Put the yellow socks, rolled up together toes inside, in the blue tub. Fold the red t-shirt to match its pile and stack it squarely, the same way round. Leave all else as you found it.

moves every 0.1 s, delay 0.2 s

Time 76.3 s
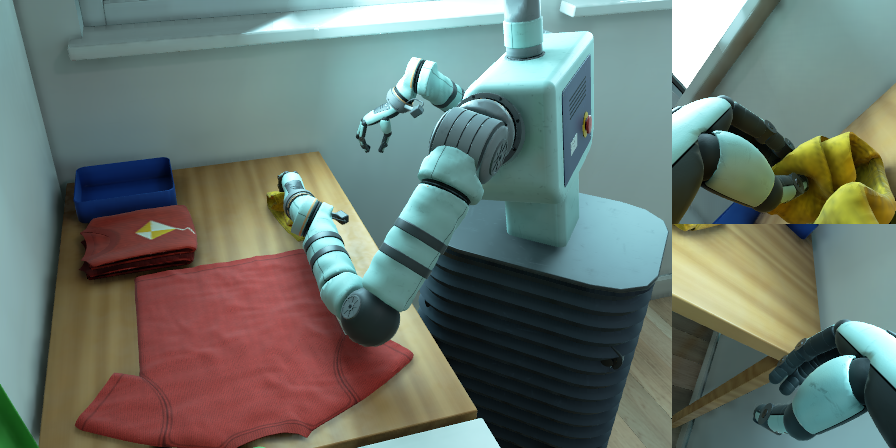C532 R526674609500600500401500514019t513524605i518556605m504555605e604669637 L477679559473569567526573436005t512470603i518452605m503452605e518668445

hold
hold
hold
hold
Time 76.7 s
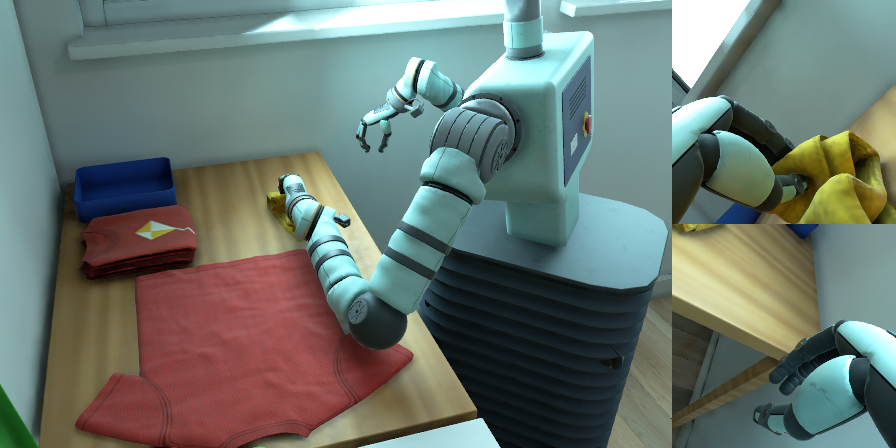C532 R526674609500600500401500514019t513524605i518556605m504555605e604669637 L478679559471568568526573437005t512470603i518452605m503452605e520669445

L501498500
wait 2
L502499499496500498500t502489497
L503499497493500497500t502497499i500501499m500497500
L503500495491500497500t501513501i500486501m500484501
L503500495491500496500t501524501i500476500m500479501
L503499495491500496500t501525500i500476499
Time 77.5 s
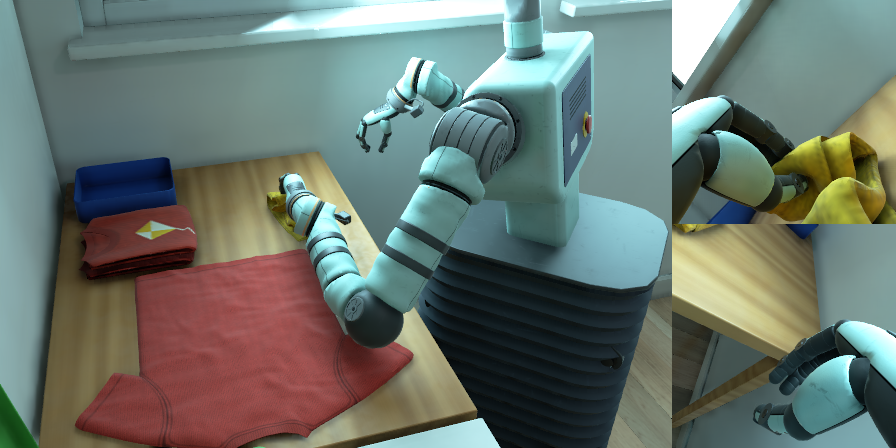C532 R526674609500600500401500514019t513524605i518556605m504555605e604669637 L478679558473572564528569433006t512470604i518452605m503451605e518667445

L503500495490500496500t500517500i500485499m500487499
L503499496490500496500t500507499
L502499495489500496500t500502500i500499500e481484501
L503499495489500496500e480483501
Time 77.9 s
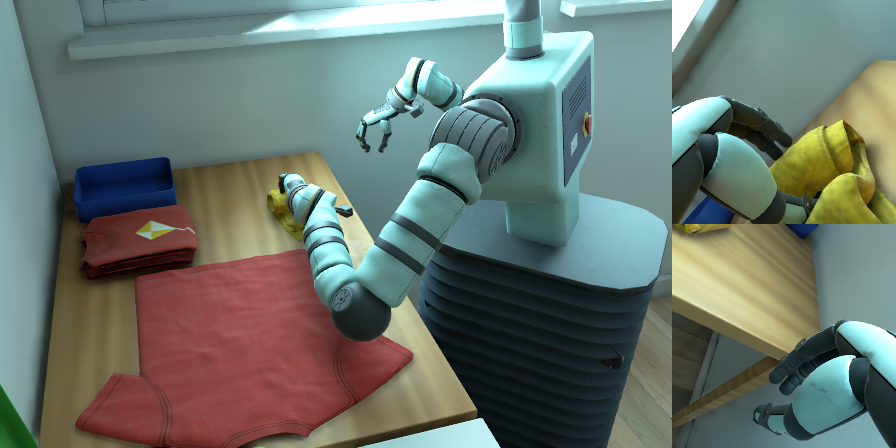C532 R526674609500600500401500514019t513524605i518556605m504555605e604669637 L479680556478582553532557424052t513494604i518427605m503430606e513662443

L503499495489500495500
L503499495489500495500
L503499495489500496500
L502499497493500497500
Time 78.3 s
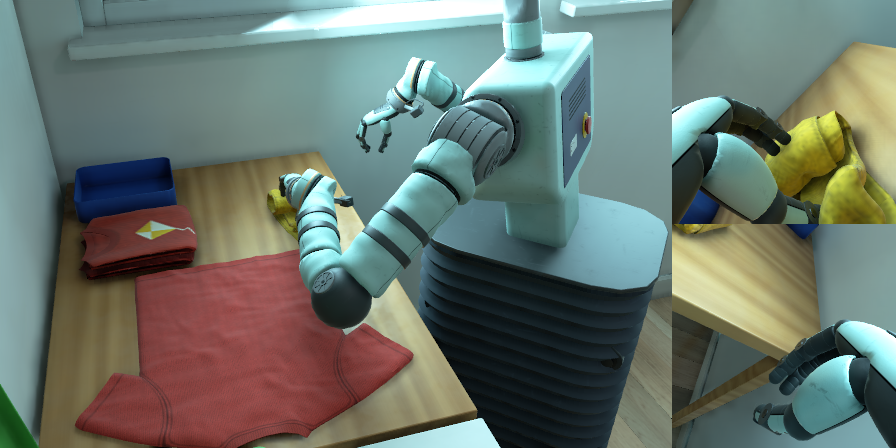C532 R526674609500600500401500514019t513524605i518556605m504555605e604669637 L480681553484591538535542416057t513496604i518426605m503426605e505655444

hold
hold
hold
hold
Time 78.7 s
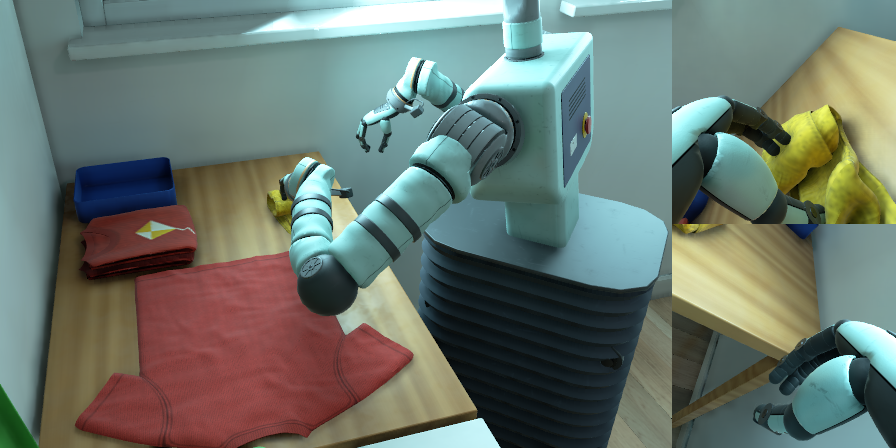C532 R526674609500600500401500514019t513524605i518556605m504555605e604669637 L481681552488595529537531413057t513495604i518426605m503426605e501652445

L501492500497500499500
L501485500493500498500
L501484500491500497500
L500486501491500496500
L500488503490500496500
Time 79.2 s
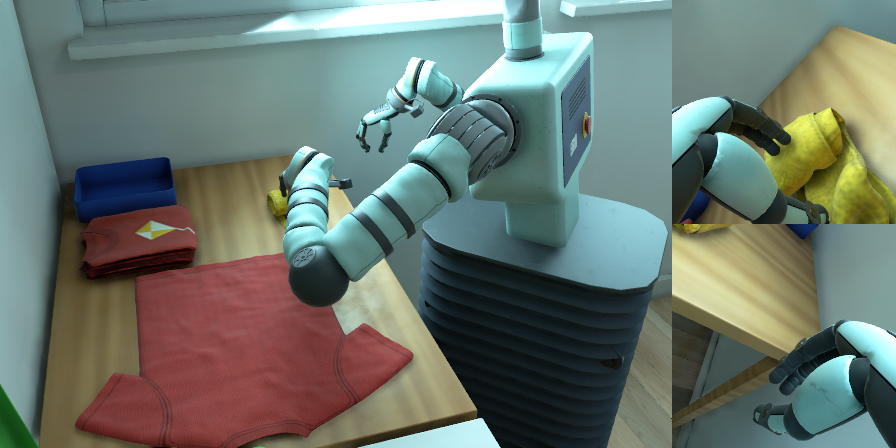C532 R526674609500600500401500514019t513524605i518556605m504555605e604669637 L481678551490597522538524411057t513496604i518426605m503426605e498649447

L499489504489500496500
L497490507488500495500
L496491511488500494500
L495491514487500494500
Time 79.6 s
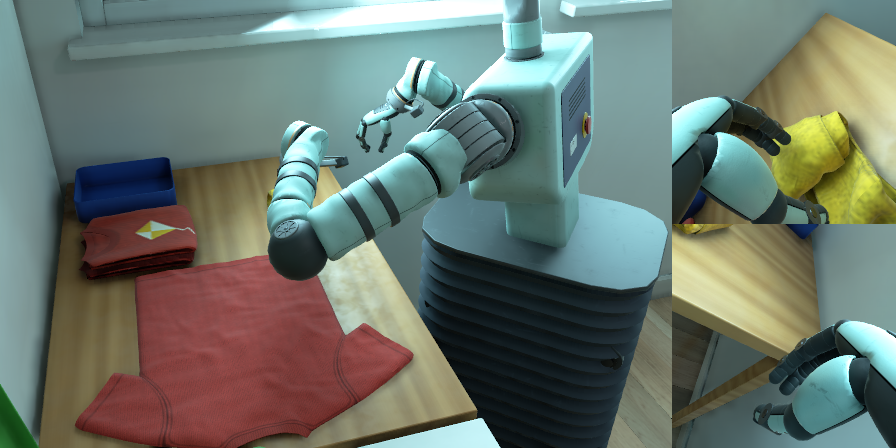C532 R526674609500600500401500514019t513524605i518556605m504555605e604669637 L480673552497600507539507408057t513496604i518426605m503426605e490641453

L494492516486500494500
L493493519485500494500
L493494521485500494500
L491495524484500494500
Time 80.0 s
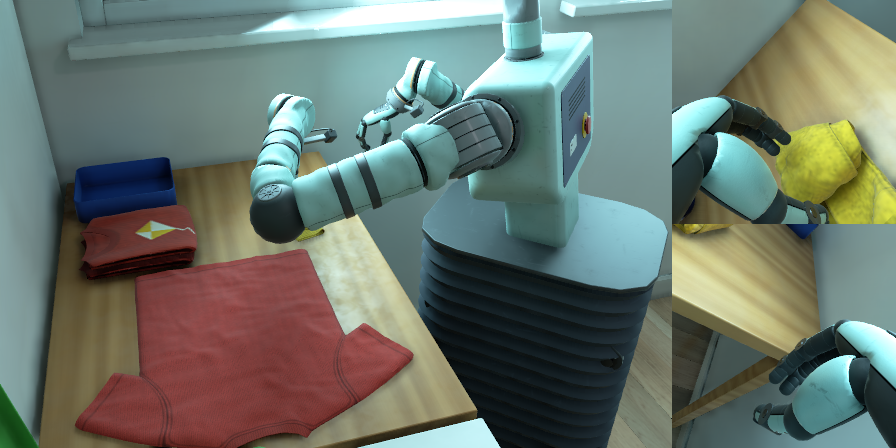C532 R526674609500600500401500514019t513524605i518556605m504555605e604669637 L477670559508598483538481410057t513496604i518426605m503426605e481632472

L491496523484500494500
L496497514490500497500
L500498504
L501498499
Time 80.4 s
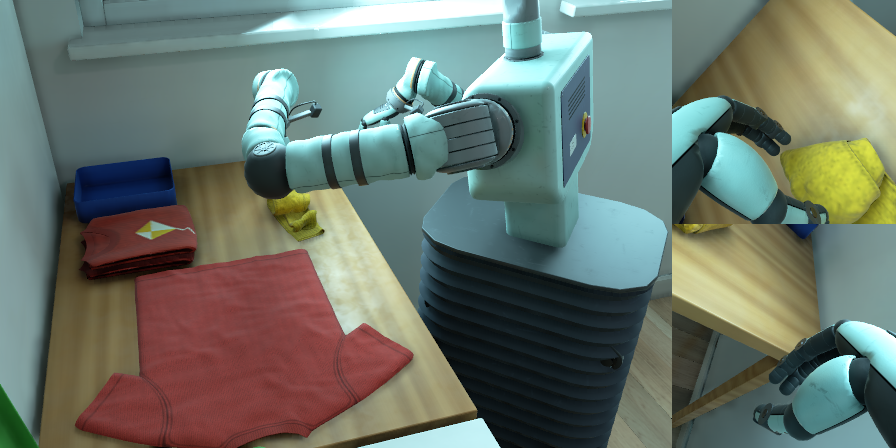C532 R526674609500600500401500514019t513524605i518556605m504555605e604669637 L474669568516592463536460416057t513496604i518426605m503426605e478626488

L501498498501500500500
hold
L502499497
L510499480504499502500
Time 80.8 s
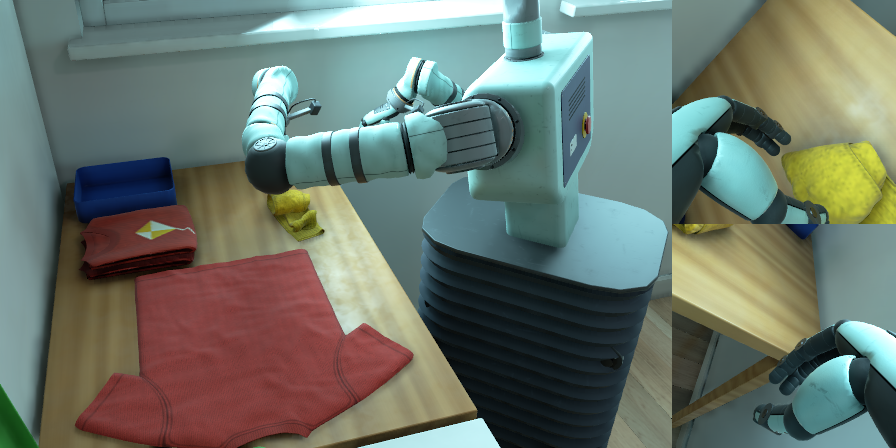C532 R526674609500600500401500514019t513524605i518556605m504555605e604669637 L474669568516591463536459416057t513496604i518426605m503426605e478626491

L519499462507497503500
L522499456508497503500
L521500459507497503500
L518501464506497502500
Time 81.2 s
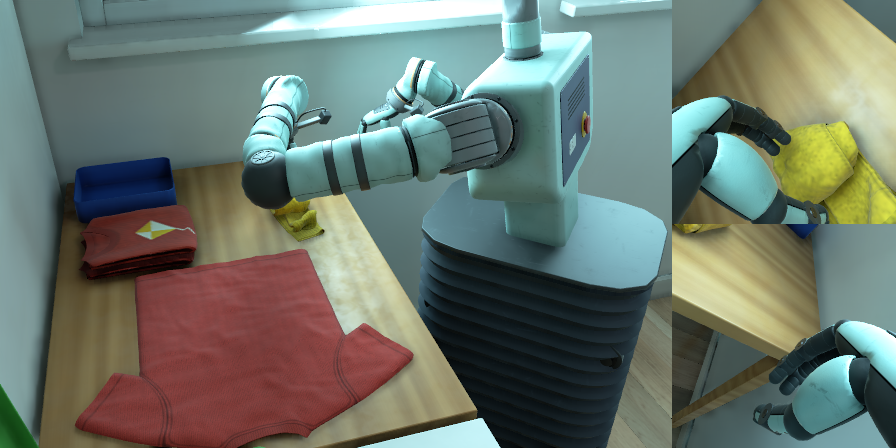C532 R526674609500600499401500514019t513524605i518556605m504555605e604669637 L479669558513594470539467414057t513496604i518426605m503426605e478626480

L516503469505498502500e512505462
L514503474504499502500
L512504478503499502500
L511508482503500501500
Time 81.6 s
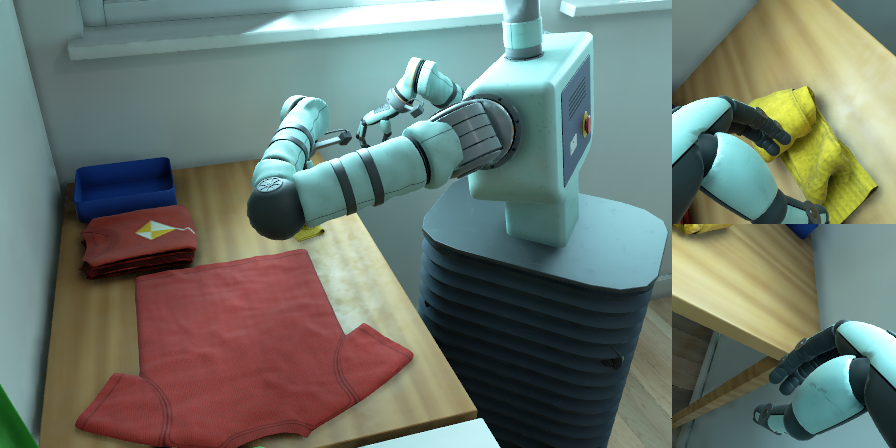C532 R526674609500600500401500514019t513524605i518556605m504555605e604669637 L487671543510597479543477413057t513496604i518426605m503426605e483627460

L509511485503500501500
L507514489
L505515493501500501500
L503515497
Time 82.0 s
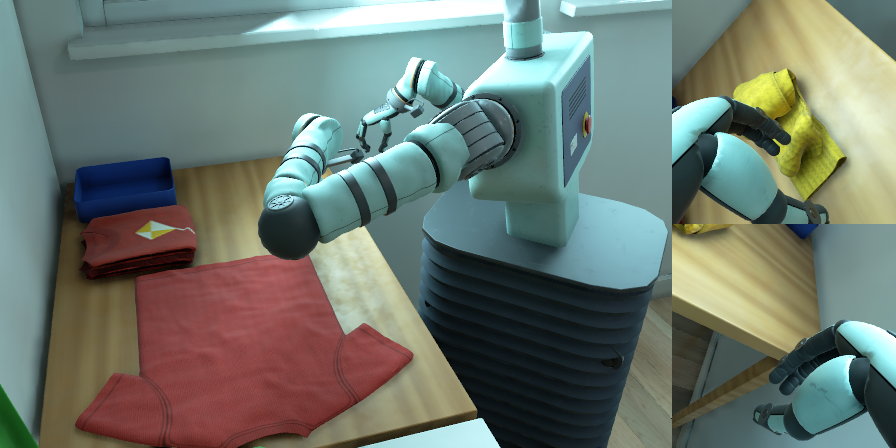C532 R526674609500600500401500514019t513524605i518556605m504555605e604669637 L491676535508598484544482412057t513496604i518426605m503426605e488630448

L501513500
L501510501
L501507501
L502503498
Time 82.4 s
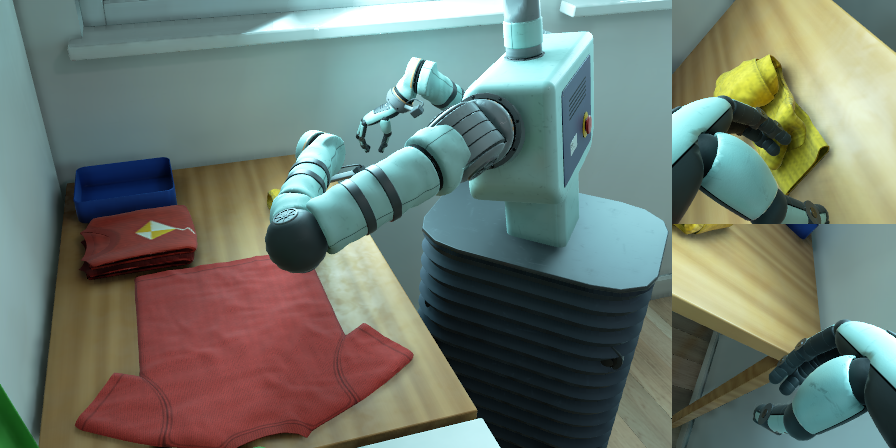C532 R526674609500600500401500514019t513524605i518556605m504555605e604669637 L492682535507599485544483412057t513496604i518426605m503426605e490633447

L503500494
L505499491
L507499488
L508499487
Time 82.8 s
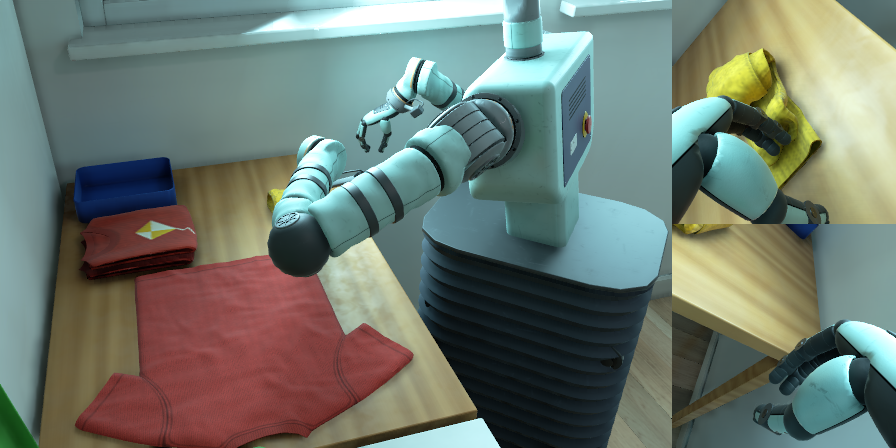C532 R526674609500600500401500514019t513524605i518556605m504555605e604669637 L492684533507599484544483412057t513496604i518426605m503426605e491634446

L507498487
L506498490
L504497493
L502489498498500499500
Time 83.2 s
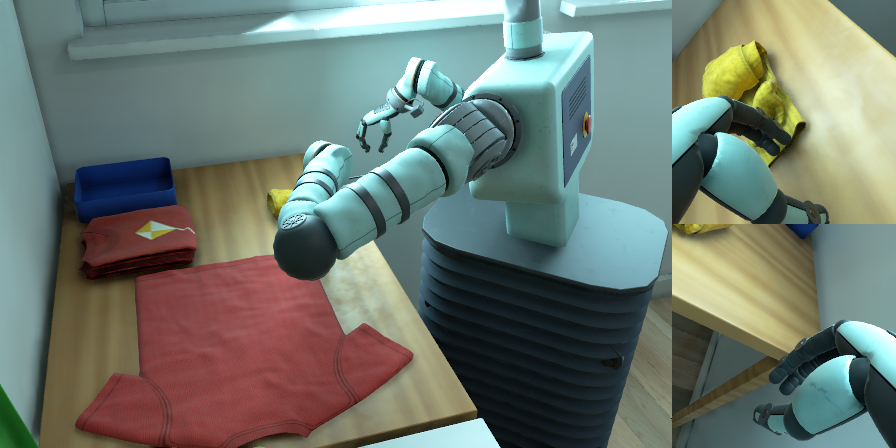C532 R526674609500600500401500514019t513524605i518556605m504555605e604669637 L495684528507599485544483412057t513496604i518426605m503426605e494632441

L500481501497500498500
L500485502
hold
hold
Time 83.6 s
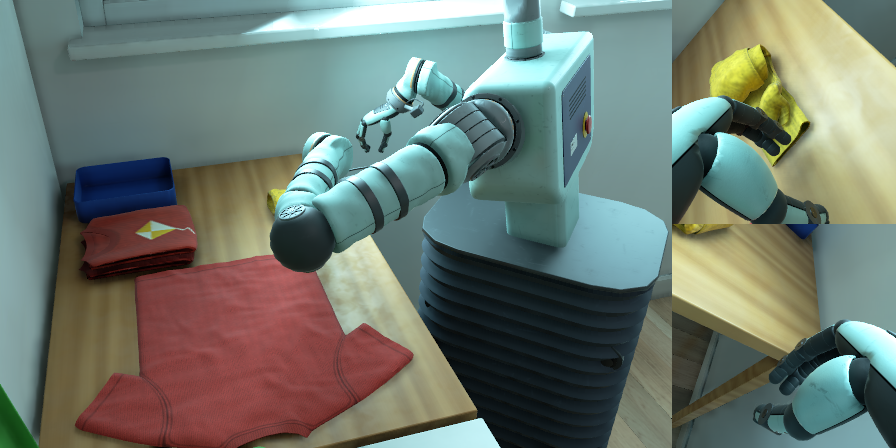C532 R526674609500600500401500514019t513524605i518556605m504555605e604669637 L496679527509598482544480413057t513496604i518426605m503426605e492627441

hold
L494489511497503499500t500503500i500496500m500496500
L487480523495506498500
L485479528495508498500t500503500
L486482528495508498500
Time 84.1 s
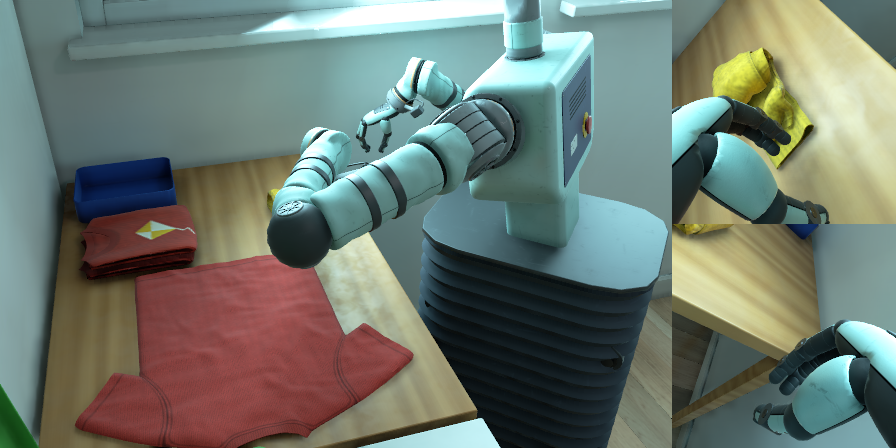C532 R526674609500600500401500514019t513524605i518556605m504555605e604669637 L495677529509598480542478412058t513496604i518426605m503425605e490627444

L487486528494507498500
L487491529494507498500
L487495530494508499500
L487498531494508499500
